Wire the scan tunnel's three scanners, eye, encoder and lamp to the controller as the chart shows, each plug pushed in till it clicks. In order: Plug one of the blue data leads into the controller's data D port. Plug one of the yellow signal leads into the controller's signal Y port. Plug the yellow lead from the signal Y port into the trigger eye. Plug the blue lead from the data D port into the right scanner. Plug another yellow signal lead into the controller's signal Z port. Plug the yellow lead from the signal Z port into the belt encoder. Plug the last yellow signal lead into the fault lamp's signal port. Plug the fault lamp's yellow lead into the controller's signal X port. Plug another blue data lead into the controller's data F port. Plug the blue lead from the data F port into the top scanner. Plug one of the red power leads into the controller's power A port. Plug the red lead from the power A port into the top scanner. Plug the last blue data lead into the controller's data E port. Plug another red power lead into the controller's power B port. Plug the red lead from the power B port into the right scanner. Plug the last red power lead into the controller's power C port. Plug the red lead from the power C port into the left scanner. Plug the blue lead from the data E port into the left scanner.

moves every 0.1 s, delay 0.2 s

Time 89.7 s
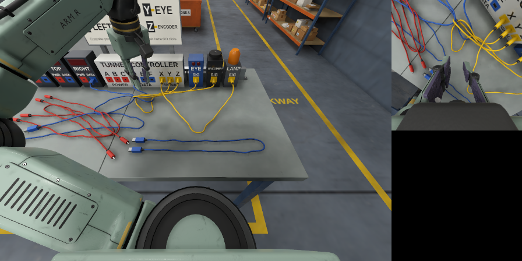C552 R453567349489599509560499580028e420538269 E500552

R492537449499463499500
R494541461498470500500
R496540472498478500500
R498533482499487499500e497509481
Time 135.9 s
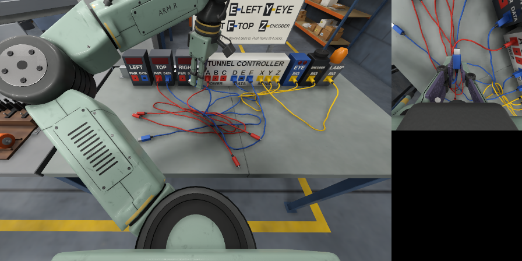C552 R508569362488599508559501580016e445533306 E500552

R561506532501533499500e545510536
R560510532501533499500e545512533
R559516531501533499500e545516530
R555524530501531499500e542519526
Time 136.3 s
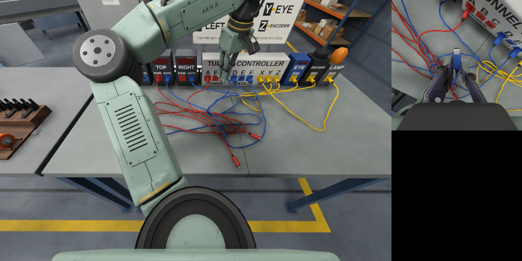C552 R532571375493599512589501546016e464537321 E500552

R549532528501529499500e537522522
R537536525502523500500
R523536521502516500500
R512530517501508499500
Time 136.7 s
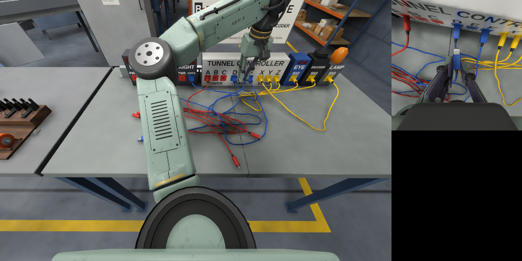C552 R552582386498599514600501507016e479545331 E500552

R504520511
R500511507
R499505505
R500502504500500500500
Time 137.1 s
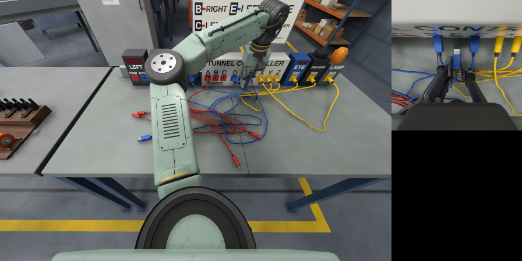C552 R555591391500599515600500500016e482551333 E500552

hold
hold
hold
R500501504
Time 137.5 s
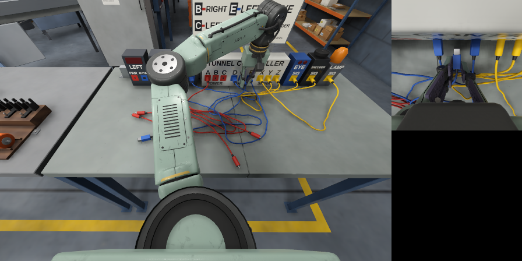C552 R555592392500599515600500500016e483551334 E500552

R500501508
R500501510
R500500510
R500500511
R500500512501500500500e507498501
